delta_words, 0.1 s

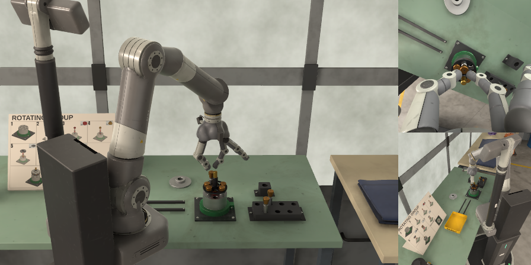R 52 906 1608, 0 100 0, 90 0 44, 9, tips 0 -18 175, 30 124 157, 0 14 178, -30 124 157. Camera 1088, 0 44 90, 100 -1 0

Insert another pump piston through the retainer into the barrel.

R down 2 close 8t500503501i500501500m500495500r500500500
